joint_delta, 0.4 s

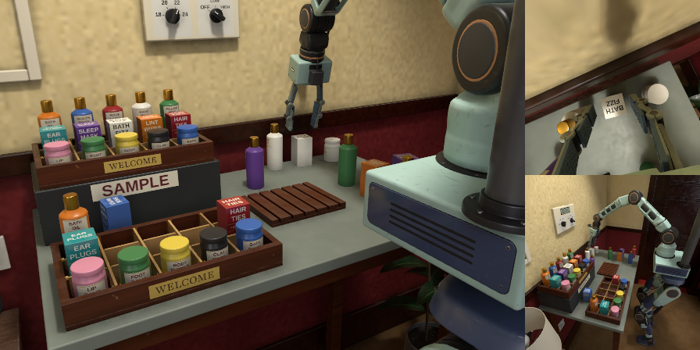R joints 16 47 7 78 -8 38 3, 690 -133 927, 29 -5 -96, -16 -99 0, 63. Torso joints 377. Base. Camera -311 536 1192, 83 -45 -33, -48 -88 -2

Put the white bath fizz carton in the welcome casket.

R497500497506498492504500 B500500500
